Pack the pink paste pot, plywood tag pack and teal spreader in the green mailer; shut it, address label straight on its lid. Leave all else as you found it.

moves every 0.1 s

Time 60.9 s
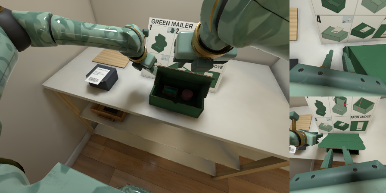C551 R533553323505580560600500492030e597534275 L509590366530586542580501440030e422529321

L531505527486503510500
L538506521486503511500
L543505510488503510500
L547505497490502508500
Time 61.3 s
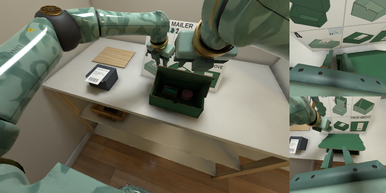C551 R533554324505580560600500492030e597534275 L526592373518596523577500437030e451530324

L547505487493501506500
L545505480495500505500
L539504480496500504500
L530503484498500503500
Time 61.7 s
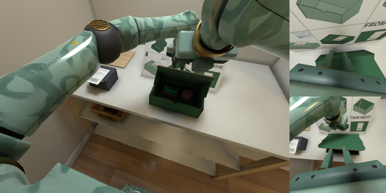C551 R533554324505580560600500492030e597534275 L545594366512598514577500436030e477535318

L519502490499500502500
hold
L501500499
hold
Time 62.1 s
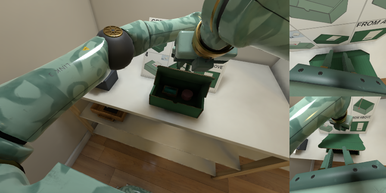C551 R533554324505580560600500492030e597534275 L548594364511598513577500436030e484536314

hold
R500499500500500500470 L499513498500500500470
R500501500 L498525496500501500500e495509503
R498511502500501500500 L497526494
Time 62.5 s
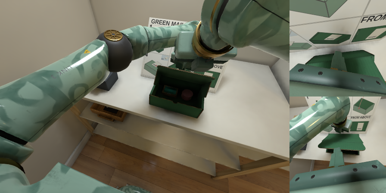C551 R533554324505580560600500492000e597534275 L548601363511598514576500435000e483538314

R497520504500502500500 L497520494
R498519505 L498511496
R499515503500501500500
R498514499
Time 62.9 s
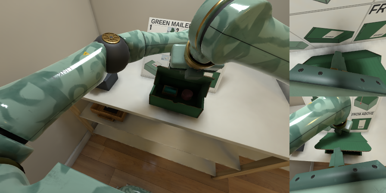C551 R532562325506580560600500490000e596540276 L547606362511598514576500436000e481540316

R497515495 L500499498
R498517494
R498520494
R498524494
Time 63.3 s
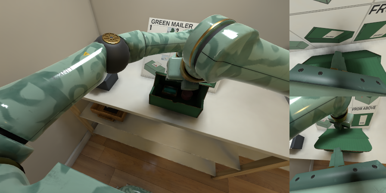C551 R530568321506580560600500490000e596542276 L547606363511598514577501436000e481541316

R499529495e499523498
R501532500e499529496
R502533504e500530494
R504531507e500529493
